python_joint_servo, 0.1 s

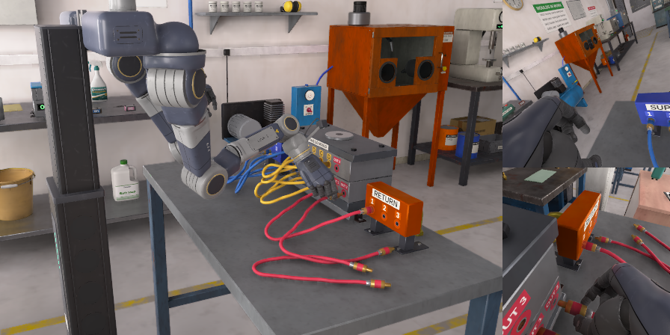R joints -44 34 29 72 -52 -88 118, 570 -115 929, 48 10 -87, -6 -99 -14, 5, tips 16 33 124, 15 61 125, 7 45 63, -10 43 55, -22 42 51. L joints -5 34 65 116 5 -84 -25, 448 472 1087, 42 1 -91, -72 -61 -34, 19, tips 15 -23 124, 15 -71 126, 7 -44 74, -10 -41 66, -22 -39 59. Torso joints 679. Base. Camera -255 -1199 1445, 44 84 -31, 89 -46 0
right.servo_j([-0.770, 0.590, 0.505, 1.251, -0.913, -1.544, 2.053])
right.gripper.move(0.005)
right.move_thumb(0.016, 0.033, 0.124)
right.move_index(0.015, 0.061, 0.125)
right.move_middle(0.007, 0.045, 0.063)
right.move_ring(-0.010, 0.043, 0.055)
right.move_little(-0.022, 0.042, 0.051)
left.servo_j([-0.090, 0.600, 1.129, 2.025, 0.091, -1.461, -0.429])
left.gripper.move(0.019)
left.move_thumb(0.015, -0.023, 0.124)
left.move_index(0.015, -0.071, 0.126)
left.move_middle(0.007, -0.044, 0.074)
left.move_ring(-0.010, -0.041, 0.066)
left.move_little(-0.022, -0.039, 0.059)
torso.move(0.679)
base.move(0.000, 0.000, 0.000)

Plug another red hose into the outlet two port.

right.servo_j([-0.764, 0.601, 0.503, 1.237, -0.917, -1.541, 2.053])
right.gripper.move(0.000)
right.move_thumb(0.018, 0.042, 0.121)
right.move_index(0.017, 0.052, 0.122)
right.move_ring(-0.010, 0.044, 0.055)
left.gripper.move(0.020)
left.move_middle(0.007, -0.044, 0.075)
left.move_little(-0.022, -0.039, 0.060)
